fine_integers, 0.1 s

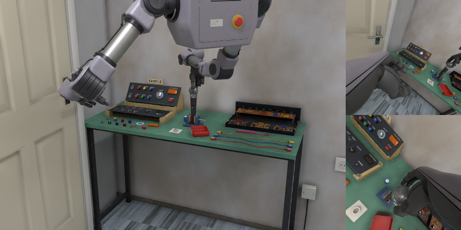R 575 -260 207, -20 16 -97, 77 -58 -26, 61, tips 15 9 124, 24 85 125, 5 85 125, -11 40 66, -27 37 59. L 420 298 259, 0 -82 -57, -100 0 0, 39, tips 15 -20 124, 23 -74 125, 5 -74 125, -11 -40 66, -27 -38 60. Base. Camera -1213 777 744, 85 -43 -31, -46 -89 -1
57497,-25969,20682,-25905,-12967,1608,6076,1483,882,12449,2391,8451,12538,500,8464,12494,-1132,4028,6618,-2697,3728,5949,41993,29822,25895,16410,-16409,8542,3936,1526,-1952,12445,2293,-7406,12525,500,-7370,12500,-1130,-3999,6600,-2704,-3762,5978,0,0,0

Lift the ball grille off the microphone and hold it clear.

57507,-25969,20682,-28233,-5774,765,6125,1464,839,12472,2426,8465,12540,500,8469,12489,-1146,4059,6590,-2726,3725,5899,42005,29840,25907,16410,-16409,8544,3901,1523,-1877,12417,2298,-7365,12548,500,-7383,12505,-1129,-3999,6540,-2705,-3761,6009,1,-18,0
